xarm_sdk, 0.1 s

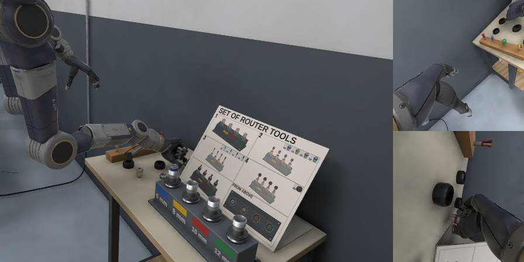R 600 -139 28, 51 -60 -61, 76 65 0, 19, tips 15 23 124, 15 70 125, 6 43 74, -10 40 66, -22 39 60. L 383 340 219, 0 0 -100, -98 19 0, 96, tips 15 12 123, 21 -106 124, 4 -106 125, -13 -107 122, -28 -104 102. Base. Camera -28 -929 529, 61 72 -34, 78 -61 11
right.set_servo_cartesian([599.7, -138.7, 27.6, -179.8, 52.1, 130.5])
right.set_gripper_position(164)
right.move_thumb(14.7, 23.3, 124.2)
right.move_index(15.0, 70.5, 125.5)
right.move_middle(6.0, 43.2, 74.2)
right.move_ring(-10.2, 40.0, 66.2)
right.move_little(-21.6, 38.8, 59.7)
left.set_servo_cartesian([383.3, 339.8, 218.8, -180.0, -0.2, -101.1])
left.set_gripper_position(850)
left.move_thumb(15.0, 12.0, 123.1)
left.move_index(21.1, -105.7, 124.2)
left.move_middle(4.0, -106.2, 125.3)
left.move_ring(-12.6, -106.9, 121.5)
left.move_little(-28.1, -104.4, 102.2)
base.move(0.0, 0.0, 0.0)

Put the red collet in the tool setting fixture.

right.set_servo_cartesian([599.7, -138.7, 27.6, -179.7, 52.1, 130.5])
right.set_gripper_position(116)
right.move_thumb(14.7, 27.2, 124.2)
right.move_index(15.0, 65.5, 125.5)
right.move_middle(5.9, 43.5, 74.5)
right.move_ring(-10.2, 39.9, 66.3)
right.move_little(-21.3, 38.8, 59.7)
left.set_servo_cartesian([383.2, 339.9, 218.8, -180.0, -0.2, -101.1])
base.move(0.1, 0.0, 0.0)
